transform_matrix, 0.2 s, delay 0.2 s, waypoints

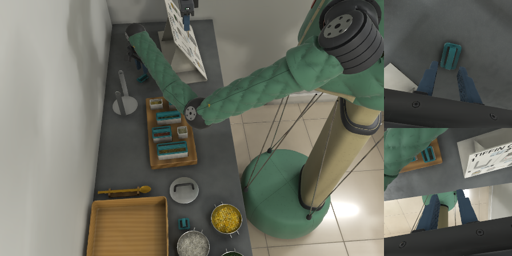R 601 -28 1200, 0 0 -100, 37 -93 0, 30. L 837 -76 870, -1 0 -100, 89 -46 -1, 34. Base. Camera 318 1024 2017, 14 -57 -81, -97 -24 -1
right matrix: 0.930 0.368 0.000 0.601 0.368 -0.930 -0.001 -0.028 0.000 0.001 -1.000 1.200; gripper: 0.030
left matrix: 0.456 0.890 -0.012 0.837 0.890 -0.456 0.002 -0.076 -0.003 -0.012 -1.000 0.870; gripper: 0.034
base: 0.000 0.000 0.000

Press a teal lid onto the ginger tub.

right matrix: 0.927 0.375 0.000 0.601 0.375 -0.927 -0.002 -0.028 -0.001 0.002 -1.000 1.201
left matrix: 0.455 0.891 -0.002 0.839 0.890 -0.455 -0.003 -0.078 -0.004 -0.001 -1.000 0.851
base: 0.000 0.001 0.000
